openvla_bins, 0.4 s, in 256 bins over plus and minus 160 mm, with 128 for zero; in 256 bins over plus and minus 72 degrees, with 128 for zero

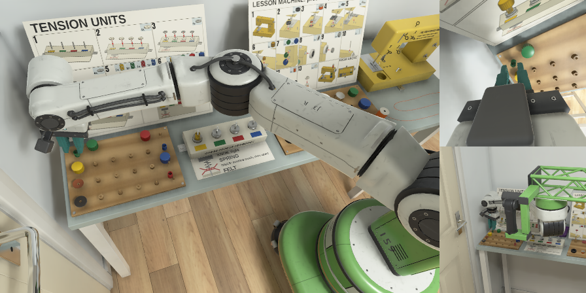R -363 -1 739, -21 54 81, 97 4 23, 21. Base. Camera 704, 12 -54 -83

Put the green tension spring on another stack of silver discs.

127 130 130 128 128 128 58 128 128 128
